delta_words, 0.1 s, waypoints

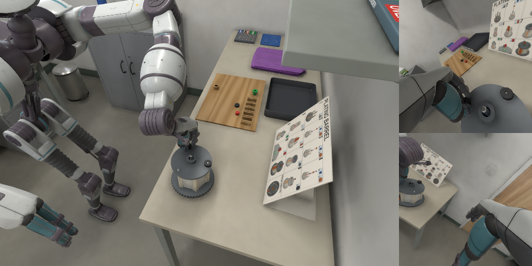R -362 504 193, 0 100 0, 96 0 -27, 119, tips 21 -14 152, 30 130 154, 6 130 155. L -58 689 576, 0 100 2, -49 2 -87, 16, tips 22 -40 152, 34 -76 154, 9 -78 154. Base. Camera 844, -1 73 68, 100 2 0

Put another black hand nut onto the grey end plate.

R right 0i500500500m500500500 L down 2 tipnear 1 cw 25 tipleft 1 close 14t503471488i497516494m499516493 B501501500
